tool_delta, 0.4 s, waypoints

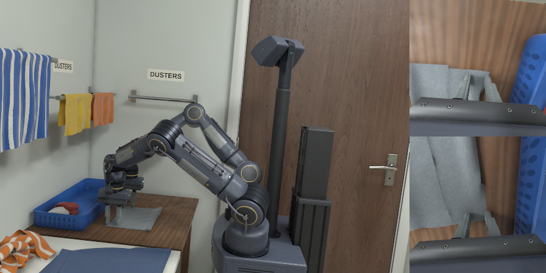R -287 534 1588, 0 100 0, -100 0 9, 28. L -305 535 1383, 0 100 0, -100 0 9, 28. Base. Camera 552, 1 13 99, 100 -8 0

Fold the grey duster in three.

R500500506 L500500505 B500500500
